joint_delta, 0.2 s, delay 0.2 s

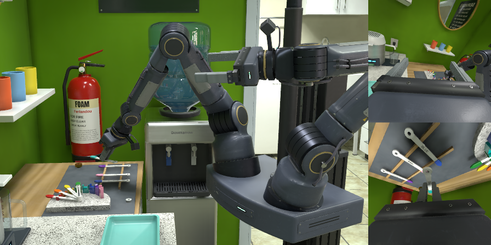R joints -25 42 -66 117 -15 1 50, 429 -470 110, 30 -50 -81, 86 52 0, 11. L joints -13 -31 -13 124 60 43 107, 356 159 500, 69 -72 -7, -67 -68 29, 110. Torso joints 502. Base. Camera 834 986 600, -44 -87 -24, -89 45 0

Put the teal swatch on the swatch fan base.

R401729432259702921809489 L500500500499500501501500 B500500500
